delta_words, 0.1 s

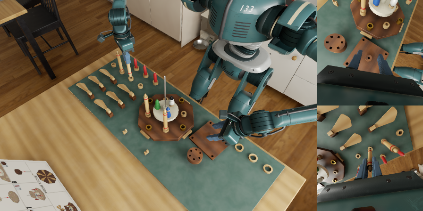R -172 696 795, 0 100 -1, -45 1 89, 14. L 170 763 453, -53 78 32, 50 -2 87, 46. Base. Camera 833, -4 79 61, 100 5 0

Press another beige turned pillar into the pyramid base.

R right 11 up 26 near 11 cw 1 close 14 L right 0
